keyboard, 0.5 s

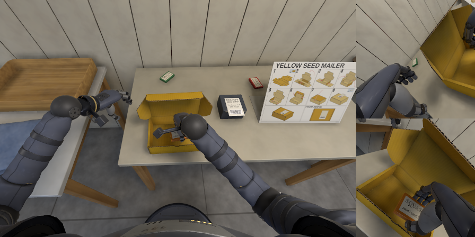R 8 568 329, 0 100 -1, -22 1 97, 51, tips 15 13 124, 21 79 126, 4 78 126, -12 78 122, -28 74 109. L -225 508 403, 13 97 22, -49 26 -83, 63, tips 15 -8 125, 21 -86 125, 4 -86 126, -12 -86 121, -28 -88 109. Base. Head 0 55. Camera 686, 0 82 58, 100 0 0

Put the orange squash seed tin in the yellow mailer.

R> a19 f71 w34 e7 x15 thumb 1 1 -1
